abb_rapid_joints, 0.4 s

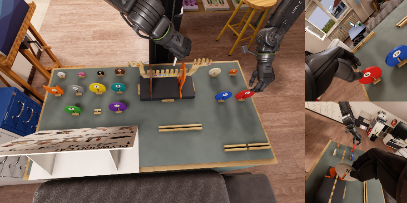R joints 85 22 -93 74 120 -60 -31, 526 15 293, -29 3 -96, 20 98 -3, 1, tips 13 31 104, 19 45 105, 6 45 105, -8 34 48, -18 34 43. L joints 78 63 -121 95 14 -31 94, 539 361 118, 12 1 -99, -99 -8 -12, 15, tips 13 -25 105, 20 -53 105, 6 -53 105, -8 -33 55, -18 -33 50. Torso joints 912. Base. Camera 931 -64 710, -46 0 -89, -3 100 1
T_ROB_R: MoveAbsJ [85.2,22.0,-93.3,73.5,119.7,-60.3,-31.3], vmax, fine, tool0;
T_ROB_R: g_MoveTo 1.3;
T_ROB_R: Set_thumb [12.7,31.4,104.5];
T_ROB_R: Set_index [19.1,45.5,105.3];
T_ROB_R: Set_middle [5.5,45.1,105.5];
T_ROB_R: Set_ring [-8.1,34.3,47.7];
T_ROB_R: Set_little [-18.0,34.2,43.2];
T_ROB_L: MoveAbsJ [78.4,63.0,-120.7,94.7,14.1,-31.0,94.3], vmax, fine, tool0;
T_ROB_L: g_MoveTo 14.9;
T_ROB_L: Set_thumb [12.8,-25.2,104.8];
T_ROB_L: Set_index [20.2,-52.5,105.1];
T_ROB_L: Set_middle [5.6,-52.9,105.4];
T_ROB_L: Set_ring [-8.5,-33.5,55.0];
T_ROB_L: Set_little [-18.0,-33.0,50.0];
Set_torso [911.8];
Set_base [0.0,0.0,0.0];

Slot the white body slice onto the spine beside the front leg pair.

T_ROB_R: MoveAbsJ [80.4,7.4,-93.3,60.3,120.6,-65.3,-44.7], vmax, fine, tool0;
T_ROB_R: g_MoveTo 0.0;
T_ROB_R: Set_thumb [14.5,44.5,99.6];
T_ROB_R: Set_index [18.4,39.1,103.0];
T_ROB_R: Set_middle [5.2,38.4,102.4];
T_ROB_R: Set_ring [-8.2,34.0,48.2];
T_ROB_R: Set_little [-17.7,34.2,43.2];
T_ROB_L: MoveAbsJ [78.6,63.1,-120.8,95.0,14.3,-31.2,94.1], vmax, fine, tool0;
T_ROB_L: g_MoveTo 15.5;
T_ROB_L: Set_thumb [12.9,-25.2,104.8];
T_ROB_L: Set_ring [-8.6,-33.4,54.4];
T_ROB_L: Set_little [-17.5,-33.0,49.2];
Set_torso [910.5];
Set_base [-0.2,0.1,0.0];
